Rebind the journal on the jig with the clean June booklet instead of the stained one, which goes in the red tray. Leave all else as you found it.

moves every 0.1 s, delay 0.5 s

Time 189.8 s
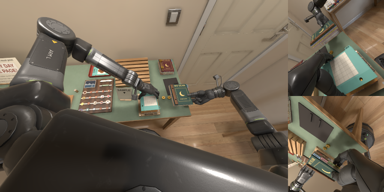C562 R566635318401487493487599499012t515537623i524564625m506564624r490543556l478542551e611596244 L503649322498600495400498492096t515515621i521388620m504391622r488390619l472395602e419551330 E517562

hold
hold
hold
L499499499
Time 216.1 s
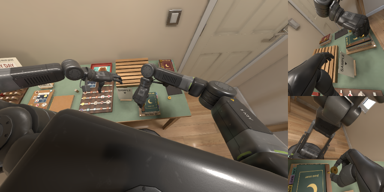C562 R494640306500600500454500411008t516531624i515564625m507544563r490542556l478542551e567583290 L445626329501600500413501451096t515523616i522383617m504383619r487382615l472387596e366551274 E517562

R501512500500500501500
R501512499
R501509499
R501506500
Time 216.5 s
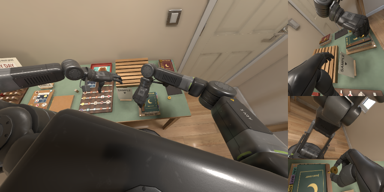C562 R494640306500600500453500412008t516531624i515564625m507544563r490542556l478542551e567583290 L445626329501600500413501451096t515523616i522383617m504383619r487382615l472387596e366551274 E517562

R501503500500504500500
R501502499500523500500e519504493
R501500499500545500500
R502500499500556500500
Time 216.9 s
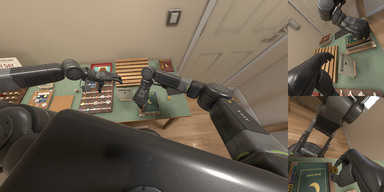C562 R494645307500600500453500412008t516531624i515564625m507544563r490542556l478542551e566586289 L445626329501600500413501451096t515523616i522383617m504383619r487382615l472387596e366551274 E517562

R502500499500558501500
R501500499500555501500
R501500499500551501500e525515475
R501500499500549500500
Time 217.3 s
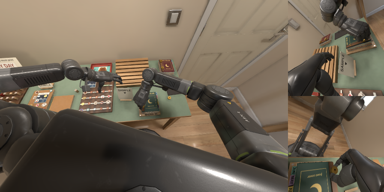C562 R494648307500600500443500418008t515531624i515564625m507544563r490542556l478542551e569587288 L445626329501600500413501451096t515523616i522383617m504383619r487382615l472387596e366551274 E517562

R500500498500549500500
R500500499500550500500
R501500499500554500500
R501500500500557500500
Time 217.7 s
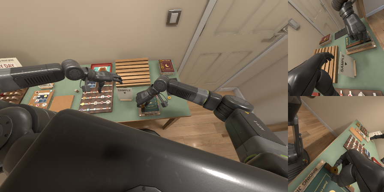C562 R494648307500600500401500484008t515531624i515564625m507544563r490542556l478542551e586592278 L445626329501600500413501451096t515523616i522383617m504383619r487382615l472387596e365551274 E517562

R500500500500558500500
R501500499500552499500
R501500499500532499500
hold
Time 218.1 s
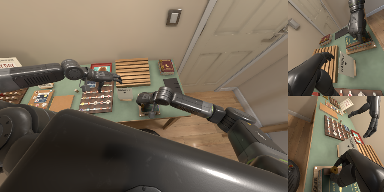C562 R494647306500600499414500551008t515531624i515564625m507544563r490542556l478542551e589601267 L445626329501600500413501451096t515523616i522383617m504383619r487382615l472387596e365551274 E517562

R502500500500502499500
hold
hold
hold
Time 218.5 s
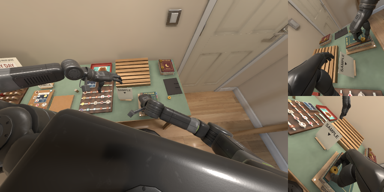C562 R494647307499600499476500597008t515531624i515564625m507544563r490542556l478542551e574617256 L445626329501600500413501451096t515523616i522383617m504383619r487382615l472387596e366551274 E517562

Rt502509498i502490497r500501499
R501499500500495499500t501504499i501495499
R501499500500476499500t500499500i500501500r500499500
R502499500500455500500r500499500
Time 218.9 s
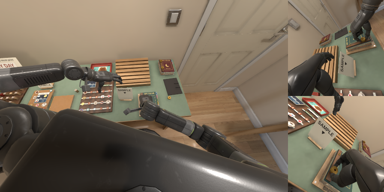C562 R494647307499600500486500599008t515531624i515564625m507544563r490542556l478542551e571619255 L445626329501600500413501451096t515523616i522383617m504383619r487382615l472387596e366551274 E517562

R502499500500444501500t499498500i500502500e545463526
R502498500500442501500t499498500i500502500
R501499501499444501500t499496500i500503500
R500498501499447501500t500494500i500505500m500499505r500499502l500499501
R501498501499450501500i500504500m500498507r500499506l501498505e499467531
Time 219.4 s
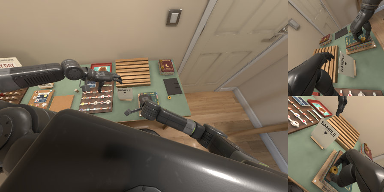C562 R494647306501600500480500598009t515530624i515565625m507544563r490543556l478542551e574617256 L445626329501600500413501451096t515523616i522383617m504383619r487382615l472387596e366551274 E517562

R501498500500451501500t500496500m500498507r500499505l500499504
R500498500500449501500m500500506l500499503
R500498500499446501500m500501504r500501504l500500502
R500499500499443501500m500501503
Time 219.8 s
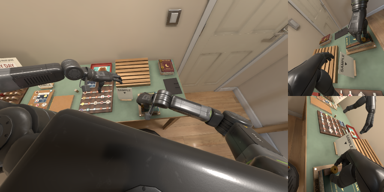C562 R494648306501600500417501556013t515528624i515568626m507544563r490542556l478542551e589601268 L445626329501600500413501451096t515523616i522383617m504383619r487382615l472387596e365551274 E517562

R500499499499442501500l501500502
R500499499500450500500t501504501i500494500r500499502l501499503
R500499499500471500500
R501500499t500505500i500494500
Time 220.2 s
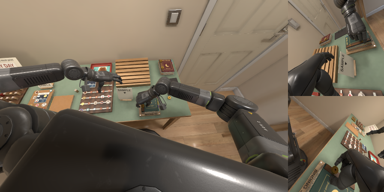C562 R494647307501600501402501478020t515522624i515572626m507542571r490540561l478540556e585590280 L445626329501600500413501451096t515523616i522383617m504383619r487382615l472387596e365551274 E517562

R503500499500499500500t500506500i500494500
Rt500504499i500496499
Rt500501500i500498500
R500500500501509500500t500501499i500497499
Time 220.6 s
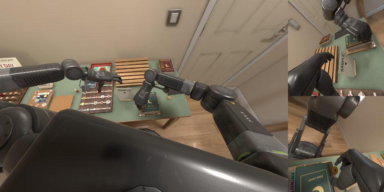C562 R494647306500600500446500416020t515522624i515572626m507543574r490541565l479539558e568586289 L445626329501600500413501451096t515523616i522383617m504383619r487382615l472387596e366551274 E517562

R500500500501530500500t500506498i501492498m500500499r500500499l500501499e525505491
R501499500500549500500t501511497i502488497m500500497r500500497l501500497
R502499499500558500500t502512497i502488496
R502499499500558500500i502488497m500500497r500500497l501500497
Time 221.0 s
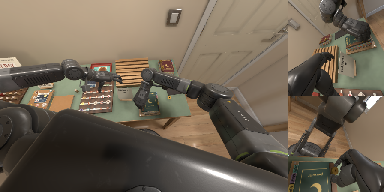C562 R495647306500600500454500411011t515528625i515565626m507543574r490540566l479539560e566586289 L445626329501600500413501451096t515523616i522383617m504383619r487382615l472387596e366551274 E517562

R501499499500555501500m500500497r500500497l501500497e530521469
R500499499501552501500m500500497e517534462
R500499499501551500500m500500497r500500497l500500498
R501499500501552500500e498534466
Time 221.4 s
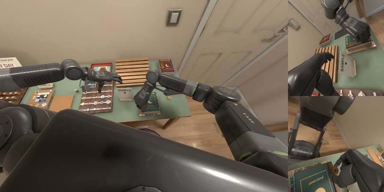C562 R495648306501600500432501427009t514529624i515564625m507543573r490540565l479539559e576588286 L445626329501600500413501451096t515523616i522383617m504383619r487382615l472387596e366551274 E517562

R501499500501554500500m500500497r500501497l500500498
R501499500501556500500
R501499500501558500500m500500497l500501498e461537471
R501499500501559500500t502509498i501490497l500501499e453531479
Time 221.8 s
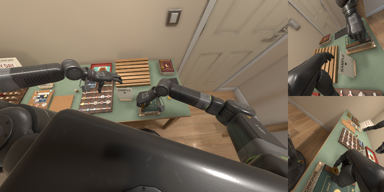C562 R494648306501600499400501507009t514530624i516563626m507543569r490540561l480539555e588596273 L445626329501600500413501451096t515523616i522383617m504383619r487382615l472387596e365551274 E517562

R501498499501543499500t501504499i500495499m500501500
Rt499500500i500501500m500500502r500500501l500499501
R501498500500488499500t500499500
R502498500500461500500t500498500i500501500
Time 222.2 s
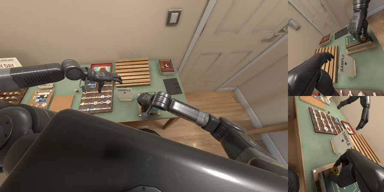C562 R494648307500600499432501573009t515530624i516563626m507544565r490540558l479539553e583611259 L445626329501600500413501451096t515523616i522383617m504383619r487382615l472387596e365551274 E517562

R503499500500446500500t500497500i500501500e545467526
R502499500499442500500t500496500i500503500
R500499500499443500500t500494500i500507499m500500502r500500502l501500502
R500498500499446501500i500507499m500500506r500500504l500501504
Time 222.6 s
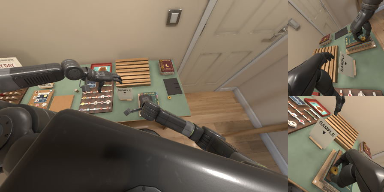C562 R495647307500600500484500599010t515529624i515564626m507544565r490541558l479540552e570620253 L445626329501600500413501451096t515523616i522383617m504383619r487382615l472387596e366551274 E517562

R500498500499448501500i500504499m499500506
R501498501499450501500i499500500m499500505l500499503
R501498500499449501500m500500503r500500502l501499503
R501499500499446501500t501500500i500499500m500500502l500500502
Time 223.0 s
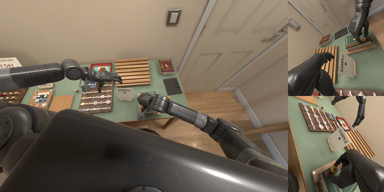C562 R494647307502600500427501568015t514526624i515568626m507544566r490541558l478539553e585608262 L445626329501600500413501452096t515523616i522383617m504383619r487382615l472387596e365551274 E517562

R500499500500443501500i500499500r500500502l500500501
R499499499500442501500r500500502l500500501
R500499499499446501500t500503500i500497500
R501500499499467500500t500508500i500492500
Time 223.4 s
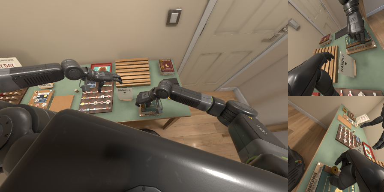C562 R494647306502600500400502509022t514522624i515573625m506543571r491540562l478540557e588593276 L444626329501600500413501451096t515523616i522383617m504383619r487382615l472387596e365551274 E517562

R501500499500487500500t500502500i500498500
Rt501506499i501494499m500500499r499500499l500501499
Rt500502500i500496500m500500501r499500501l500501500
Rr500500501
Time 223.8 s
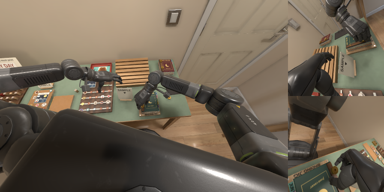C562 R494647307500600501430501429022t515521624i515573625m506543574r491540565l478539559e573588286 L445626329501600500413501451096t515523616i522383617m504383619r487382615l472387596e365551274 E517562

Rt499502501i499497501
R500499500500505500500t500499500i500499500
R500500500500525500500t500504499i501495498m500500499r500500499l501500499
R500500500501546500500t501509498i502491497m500500497r500500497l501500497
